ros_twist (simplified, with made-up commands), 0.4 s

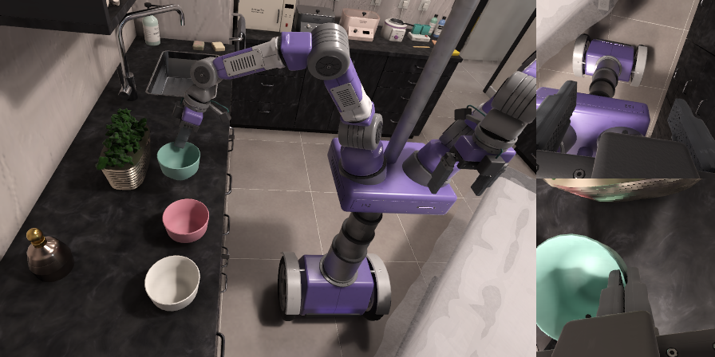R 80 -712 133, 13 -36 -92, -99 -10 -10, 6. L 356 -71 276, 0 0 -100, 0 -100 0, 94. Camera 830 -561 743, -71 11 -70, 5 99 11

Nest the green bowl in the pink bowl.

right_twist: {linear: {x: 0.211, y: 0.030, z: 0.049}, angular: {x: 0.01, y: -0.01, z: 0.26}}
right_gripper: {position: 0.006}
left_twist: {linear: {x: 0.000, y: 0.000, z: 0.000}, angular: {x: 0.00, y: 0.00, z: 0.00}}
left_gripper: {position: 0.094}
